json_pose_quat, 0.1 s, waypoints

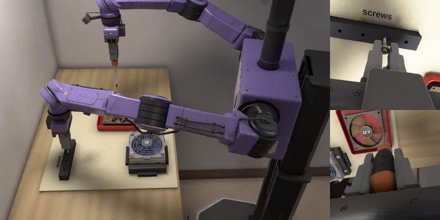R 586 -95 265, -1 1 -100, 24 -97 -1, 30. L 675 205 78, 0 0 -100, 24 -97 0, 13. Camera 196 991 948, 14 -76 -64, -98 -19 2
{"right": {"position": [0.586, -0.095, 0.265], "rotation": [0.004, -0.993, -0.121, 0.004], "gripper": 0.030}, "left": {"position": [0.675, 0.205, 0.078], "rotation": [0.001, 0.993, 0.119, 0.002], "gripper": 0.013}}

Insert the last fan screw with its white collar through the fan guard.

{"right": {"position": [0.587, -0.095, 0.264], "rotation": [0.004, -0.993, -0.120, 0.004], "gripper": 0.021}, "left": {"position": [0.676, 0.205, 0.100], "rotation": [0.000, 0.993, 0.118, 0.002], "gripper": 0.009}}
